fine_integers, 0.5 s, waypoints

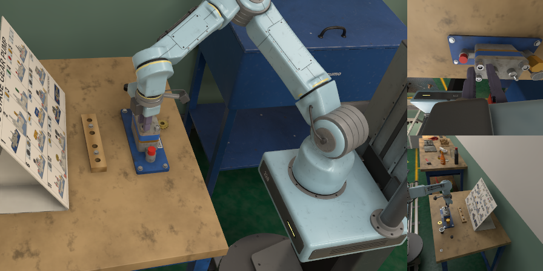R 522 -159 113, -1 0 -100, 25 -97 0, 19. Camera 821 788 1071, -32 -65 -69, -94 28 17
52181,-15935,11290,-31157,-3959,210,1883

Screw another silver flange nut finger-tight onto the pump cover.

51459,-16481,11291,-25789,-18052,104,1882
